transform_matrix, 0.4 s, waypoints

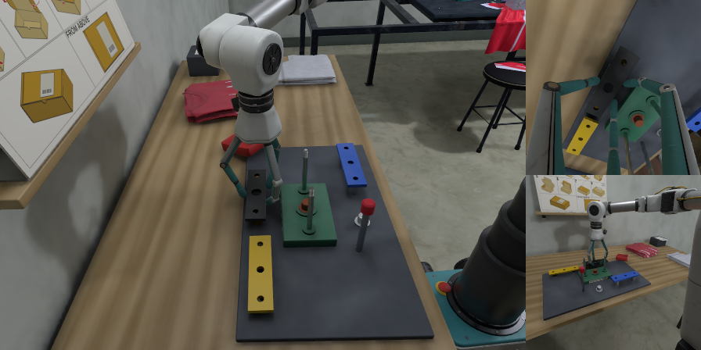R 603 -63 47, 0 0 -100, -100 9 0, 49, tips 0 -36 199, 23 15 198, -24 15 198. Camera 625 473 542, -4 -77 -64, -100 8 -4
matrix: -0.088 -0.996 0.000 0.603 -0.996 0.088 0.003 -0.063 -0.003 0.001 -1.000 0.047; gripper: 0.049; thumb: 0.000 -0.036 0.199; index: 0.023 0.015 0.198; middle: -0.024 0.015 0.198

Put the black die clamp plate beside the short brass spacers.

matrix: -0.088 -0.996 -0.001 0.594 -0.996 0.088 0.004 -0.058 -0.004 0.001 -1.000 0.121; gripper: 0.048; thumb: 0.000 -0.031 0.199; index: 0.024 0.014 0.199; middle: -0.024 0.014 0.199
